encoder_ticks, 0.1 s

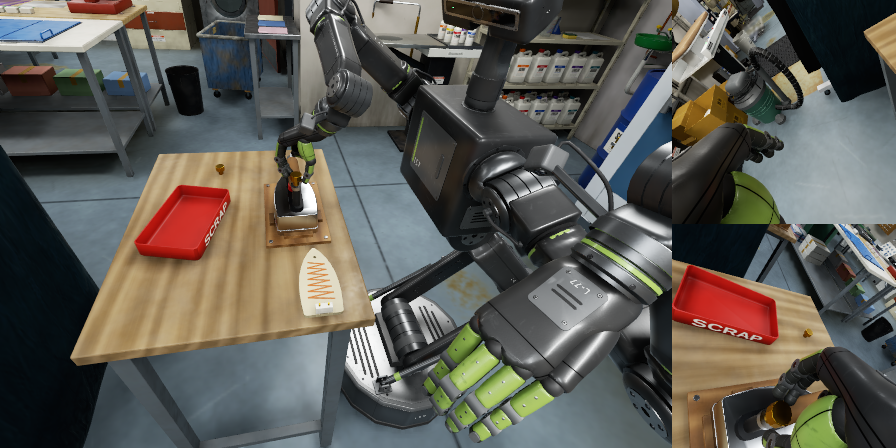R joints 129 9 -105 109 -82 98 -45, 397 -20 1015, 1 1 -100, 73 -68 0, 32, tips 15 23 125, 24 70 126, 6 70 126, -10 41 64, -21 39 58. L joints -25 77 84 120 87 -115 27, 270 480 1099, 1 0 -100, -97 -26 -1, 96, tips 15 12 123, 21 -106 124, 4 -106 125, -13 -107 122, -28 -104 102. Torso joints 336. Base. Camera 462 596 1406, -20 -73 -65, -98 20 6
3510,2145,857,3286,1116,3162,1536,32,15,23,125,24,70,126,6,70,126,-10,41,64,-21,39,58,1765,2926,3009,3415,3034,739,2355,96,15,12,123,21,-106,124,4,-106,125,-13,-107,122,-28,-104,102,336,0,0,2048

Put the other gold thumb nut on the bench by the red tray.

3521,2058,796,3141,1282,3232,1736,32,15,23,125,24,71,125,6,70,126,-10,40,66,-21,39,59,1765,2924,3008,3417,3034,740,2355,96,15,12,123,21,-106,124,4,-106,125,-13,-107,122,-28,-104,102,337,0,0,2048
